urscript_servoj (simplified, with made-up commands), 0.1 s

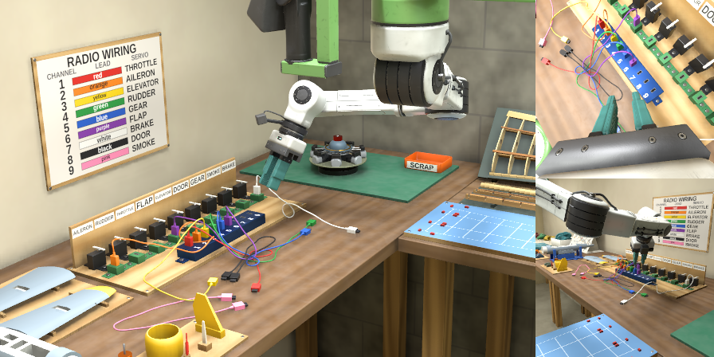R joints 82 72 -97 97 -84 67 -56, 768 -122 133, 19 46 -87, 92 -39 0, 28. Torso joints 506. Base. Camera -406 1360 756, 59 -74 -31, -79 -61 -3
servoj([1.4298, 1.2531, -1.6912, 1.6928, -1.4726, 1.1761, -0.9787])
rq_move(180)
set_torso([0.506])
set_base([0.000, 0.000, 0.0000])

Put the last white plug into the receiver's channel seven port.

servoj([1.4547, 1.3856, -1.7469, 1.8368, -1.6269, 1.1960, -0.5711])
set_base([0.000, 0.000, -0.0003])
